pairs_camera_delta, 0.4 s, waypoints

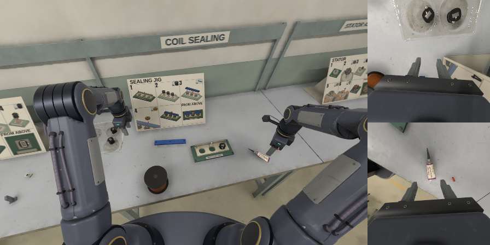R 413 121 735, 0 66 75, 60 -60 53, 60. L -296 37 816, 0 66 75, -1 -75 66, 41. Base. Head 0 49. Camera 741, 0 -66 -75

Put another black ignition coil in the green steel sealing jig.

R: rotation rx=+0.0 ry=+0.1 rz=+0.0 | L: position x=-108 y=-20 z=+61 rotation rx=+0.0 ry=-14.2 rz=-15.9 | base forward=+0 left=+0 turn_left=+0.0 | head pan=-0.2 tilt=+0.0
